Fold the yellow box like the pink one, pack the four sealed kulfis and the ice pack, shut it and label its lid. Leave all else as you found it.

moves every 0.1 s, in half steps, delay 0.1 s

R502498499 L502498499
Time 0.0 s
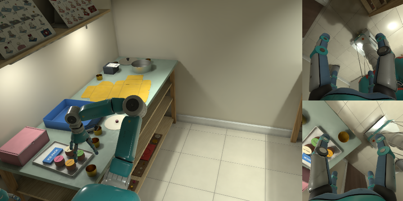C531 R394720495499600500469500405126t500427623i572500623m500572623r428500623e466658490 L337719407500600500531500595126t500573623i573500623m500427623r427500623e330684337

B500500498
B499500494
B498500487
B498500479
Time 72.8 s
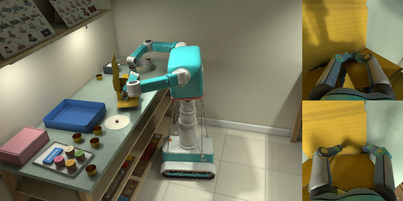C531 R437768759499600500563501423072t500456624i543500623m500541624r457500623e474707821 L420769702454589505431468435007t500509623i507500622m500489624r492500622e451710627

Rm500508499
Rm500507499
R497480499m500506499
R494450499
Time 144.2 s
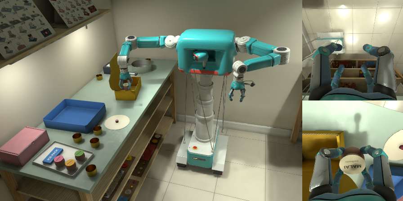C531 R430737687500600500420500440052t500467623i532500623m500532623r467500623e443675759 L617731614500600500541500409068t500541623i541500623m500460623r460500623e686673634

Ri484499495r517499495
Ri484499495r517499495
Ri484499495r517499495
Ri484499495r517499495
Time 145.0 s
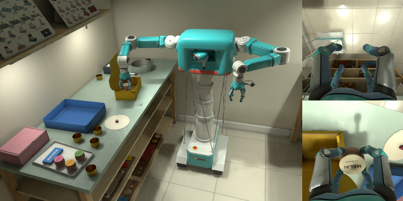C531 R430737688500600500420500440052t500467623i532500623m500532623r467500623e443675759 L617731614500600500541500409068t500541623i541500623m500460623r460500623e686673634

R513502591i484498495r517498495
R515502602i484498495r517498495
R516504604501502497500i484498495r517498495
R516504604i484498495r517498495
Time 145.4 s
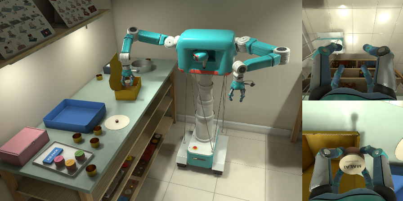C531 R432738706499600500420499440052t500467623i532500623m500532623r467500623e448659772 L616731614500600500541500409068t500541623i541500623m500460623r460500623e686673634

R514504603i484498495r517498495
R513510598i484498495r517498495
R514528588i484498495r517498495
R510550567i484498495r517498495
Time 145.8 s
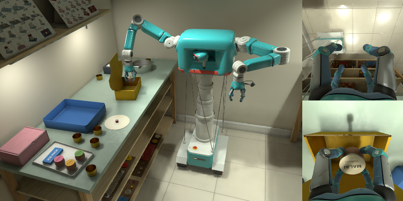C531 R435740727500600500420500441052t500467623i532500623m500532623r467500623e458639777 L617731614500600500541500409068t500541623i541500623m500460623r460500623e686673634

R505570537i484498495r517498495
R501584513i484498495r517498495
R499584503i484498495r517498495
R500572500i484498495r517498495
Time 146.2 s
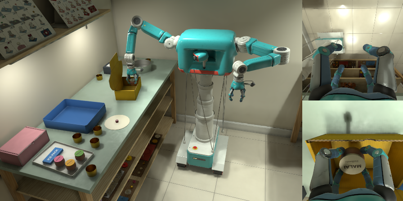C531 R437755737500600500420500440052t500467623i532500623m500532623r467500623e456643776 L617731614500600500541500409068t500541623i541500623m500460623r460500623e686673634

R502550499i484498495r517498495
R502530499i484498495r517498495
R500512500i484498495r517498495
Ri484498495m499483495r517498495
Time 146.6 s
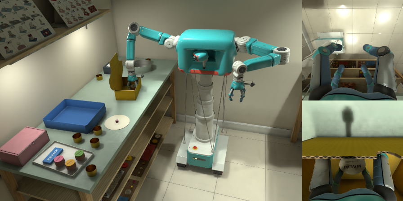C531 R437767736500600500420500440052t500467623i532500623m500532623r467500623e450654776 L617731614500600500541500409068t500541623i541500623m500460623r460500623e686673634

R500502500500502500500i484498495m499483495r517498495
Ri484498495m499483495r517498495
Ri484498495m499483495r517498495
R500498500i484498495m499483495r517498495
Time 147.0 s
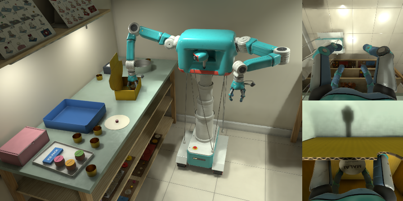C531 R437767736500600500419500441052t500467623i532500623m500532623r467500623e450654776 L617731614500600500541500409068t500541623i541500623m500460623r460500623e686673634

Ri484498495m499483495r517498495
Ri484498495m499483495r517498495
Ri484498495m499483495r517498495
R500498500i484498495m499483495r517498495
Ri484498495m499483495r517498495
Ri484498495m499483495r517498495
Ri484498495m499483495r517498495
Ri484498495m499483495r517498495
Ri484498495m499483495r517498495
Ri484498495m499483495r517498495
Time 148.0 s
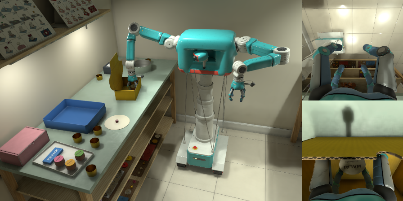C531 R437767736500600500419500441052t500467623i532500623m500532623r467500623e450654776 L617731614500600500541500409068t500541623i541500623m500460623r460500623e686673634

Ri484498495m499483495r517498495
Rt500511497i485498495m499484495r515498495
R501500502t500505499i493499499m500493499r507499499
R501502502t500499500i501500500m500501500r499500500
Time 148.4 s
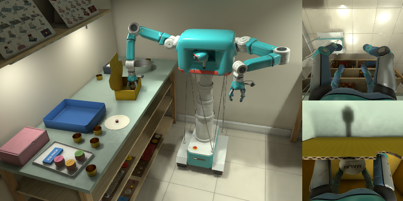C531 R437767736500600500419500441052t500467623i532500623m500532623r467500623e450654776 L617731614500600500541500409068t500541623i541500623m500460623r460500623e686673634

Rt500498500i502500500m500502500r498500500
Rt500497500i503500500m500503500r497500500
Rt500496500i503500500m500504500r497500500
Rt500494500i506500500m500506500r495500500
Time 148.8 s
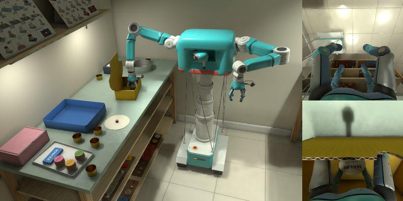C531 R437768736500600500419500441057t500465623i535500623m500534623r465500623e450655776 L617731614500600500541500409068t500541623i541500623m500460623r460500623e686673634

Rt500494500i505500500
Rt500494500
Rr498500500
hold
